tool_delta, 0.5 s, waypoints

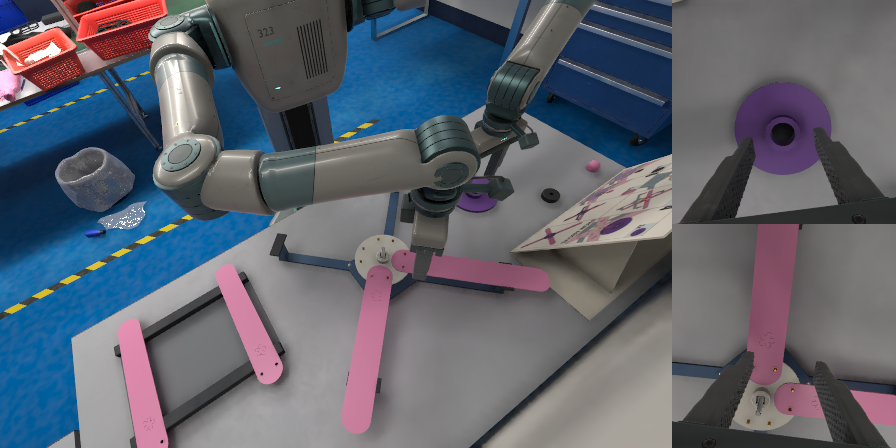R 99 537 287, 0 100 -1, -25 -1 -97, 67. L 286 627 542, -1 100 1, -89 0 -45, 66. Base. Camera 680, -10 82 57, 99 12 0

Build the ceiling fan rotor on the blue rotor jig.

R337630499501500530500 L500501500500500500500 B500500500
